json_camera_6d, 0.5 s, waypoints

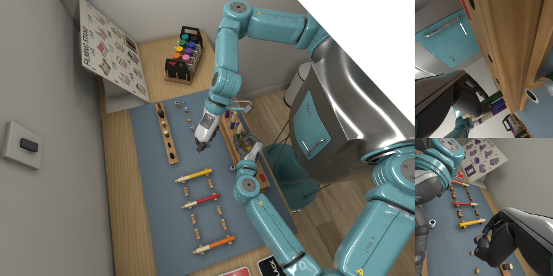R -2 19 667, -1 45 89, -61 70 -37, 3, tips 18 34 106, 19 59 108, 7 45 64. L 115 -8 704, -45 -62 65, -88 42 -20, 4, tips 15 -33 125, 15 -61 126, 7 -44 64. Base. Camera 717, 0 -45 -89
{"right": {"position": [-0.002, 0.019, 0.667], "rotation": [0.794, 0.545, -0.270, -0.608, 0.705, -0.366], "gripper": 0.003, "thumb": [0.018, 0.034, 0.106], "index": [0.019, 0.059, 0.108], "middle": [0.007, 0.045, 0.064]}, "left": {"position": [0.115, -0.008, 0.704], "rotation": [0.149, 0.660, 0.736, -0.882, 0.425, -0.203], "gripper": 0.004, "thumb": [0.015, -0.033, 0.125], "index": [0.015, -0.061, 0.126], "middle": [0.007, -0.044, 0.064]}, "base": [0.000, 0.000, 0.000]}

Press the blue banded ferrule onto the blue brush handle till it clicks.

{"right": {"position": [0.074, -0.082, 0.643], "rotation": [0.754, 0.586, -0.297, -0.657, 0.671, -0.343], "gripper": 0.000, "thumb": [0.018, 0.035, 0.105], "index": [0.019, 0.055, 0.106], "middle": [0.007, 0.045, 0.064]}, "left": {"position": [0.119, 0.023, 0.681], "rotation": [0.303, 0.670, 0.678, -0.824, 0.541, -0.166], "gripper": 0.013, "thumb": [0.015, -0.027, 0.125], "index": [0.015, -0.066, 0.126], "middle": [0.007, -0.044, 0.066]}, "base": [0.000, 0.000, 0.000]}
